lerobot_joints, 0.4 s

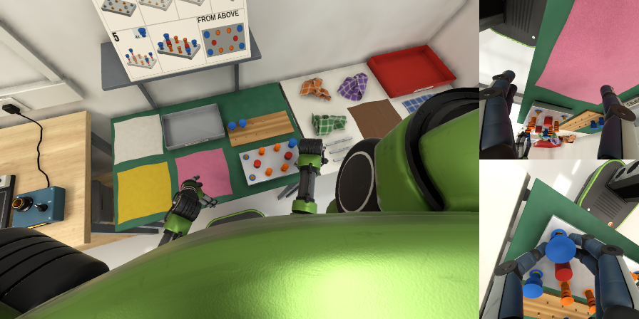R joints 27 -21 113 -19 -61 -149, 322 -381 873, -7 4 -100, -58 81 7, 26, tips 0 -22 144, 12 22 146, -12 20 146. L joints -36 -35 119 -30 -50 -104, 300 82 882, 12 -32 -94, 94 35 0, 126, tips 0 75 145, 12 -74 147, -12 -74 147. Torso joints 750. Base. Head -15 69. Camera 85 -14 1730, 35 -9 -93, -26 -97 0
{"right_j1.pos": 27.3, "right_j2.pos": -21.1, "right_j3.pos": 112.8, "right_j4.pos": -19.4, "right_j5.pos": -61.0, "right_j6.pos": -148.8, "right_grip.pos": 21, "right_thumb_x.pos": 0.0, "right_thumb_y.pos": -21.9, "right_thumb_z.pos": 144.2, "right_index_x.pos": 11.5, "right_index_y.pos": 22.3, "right_index_z.pos": 146.1, "right_middle_x.pos": -11.5, "right_middle_y.pos": 20.3, "right_middle_z.pos": 146.3, "left_j1.pos": -35.8, "left_j2.pos": -34.6, "left_j3.pos": 119.1, "left_j4.pos": -30.5, "left_j5.pos": -49.8, "left_j6.pos": -103.9, "left_grip.pos": 100, "left_thumb_x.pos": 0.0, "left_thumb_y.pos": 75.2, "left_thumb_z.pos": 145.4, "left_index_x.pos": 11.5, "left_index_y.pos": -74.1, "left_index_z.pos": 146.5, "left_middle_x.pos": -11.5, "left_middle_y.pos": -74.1, "left_middle_z.pos": 146.5, "t1.pos": 750.4, "forward.pos": 0.0, "left.pos": 0.0, "turn_left.pos": 0.0, "pan.pos": -14.9, "tilt.pos": 68.7}

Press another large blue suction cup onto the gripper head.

{"right_j1.pos": 27.3, "right_j2.pos": -21.2, "right_j3.pos": 111.8, "right_j4.pos": -19.7, "right_j5.pos": -60.1, "right_j6.pos": -148.4, "right_grip.pos": 9, "right_thumb_x.pos": 0.0, "right_thumb_y.pos": 6.0, "right_thumb_z.pos": 131.3, "right_index_x.pos": 11.5, "right_index_y.pos": -1.4, "right_index_z.pos": 136.9, "right_middle_x.pos": -11.5, "right_middle_y.pos": -4.9, "right_middle_z.pos": 134.8, "left_j1.pos": -35.8, "left_j2.pos": -34.6, "left_j3.pos": 119.1, "left_j4.pos": -30.5, "left_j5.pos": -49.8, "left_j6.pos": -103.9, "left_grip.pos": 100, "left_thumb_x.pos": 0.0, "left_thumb_y.pos": 75.2, "left_thumb_z.pos": 145.4, "left_index_x.pos": 11.5, "left_index_y.pos": -74.1, "left_index_z.pos": 146.5, "left_middle_x.pos": -11.5, "left_middle_y.pos": -74.1, "left_middle_z.pos": 146.5, "t1.pos": 750.4, "forward.pos": 0.0, "left.pos": 0.0, "turn_left.pos": 0.0, "pan.pos": -14.9, "tilt.pos": 68.7}
